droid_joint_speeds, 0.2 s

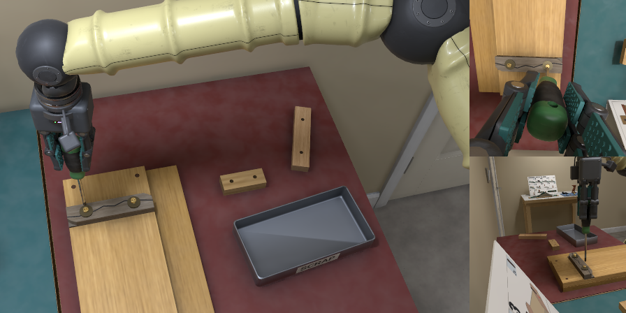R joints 116 9 60 74 -57 -75 -87, 845 95 250, 1 0 -100, 63 78 1, 31. Torso joints 662. Base. Camera 274 316 1099, 39 -41 -82, -64 -77 8

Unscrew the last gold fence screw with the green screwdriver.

[0.15, -0.09, -0.26, 0.03, 0.24, 0.16, 1.85, 1.00, 0.006, 0.000, 0.000, 0.00]
